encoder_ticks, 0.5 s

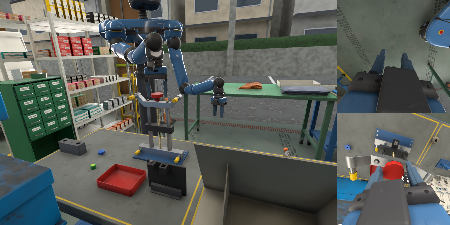R joints -10 72 34 0 -106 -155, 741 -95 1052, 0 0 -100, 26 97 0, 64. L joints 25 12 98 0 -108 -88, 471 397 801, 3 2 -100, -89 -46 -3, 44. Torso joints 633. Base. Camera 1529 -276 1231, -91 27 -31, 29 95 -4
1930,2873,2431,2050,838,287,64,2331,2186,3162,2047,817,1051,44,633,0,0,2048

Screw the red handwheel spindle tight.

1929,2876,2421,2047,842,293,13,2332,2187,3161,2047,817,1051,44,633,0,0,2048
